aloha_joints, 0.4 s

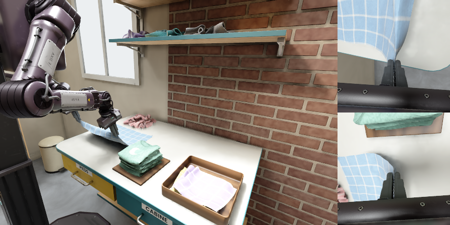R joints -41 23 -19 125 9 -64 -69, 279 -181 136, 29 0 -96, -96 -1 -29, 2. L joints -34 36 -25 125 0 -66 -47, 278 177 136, 29 0 -96, -96 -1 -29, 2. Torso joints 944. Base. Camera -241 -862 530, 79 53 -32, 56 -83 1
[-0.598, 0.622, -0.441, 2.180, 0.000, -1.147, -0.819, 0.02, -0.708, 0.401, -0.326, 2.181, 0.155, -1.122, -1.211, 0.02, 0.944, 0.000, 0.000, 0.000]

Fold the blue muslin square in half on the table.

[-0.587, 0.646, -0.575, 2.013, 0.114, -1.011, -0.825, 0.00, -0.727, 0.403, -0.372, 2.014, 0.163, -0.990, -1.181, 0.00, 0.943, 0.000, 0.000, 0.000]
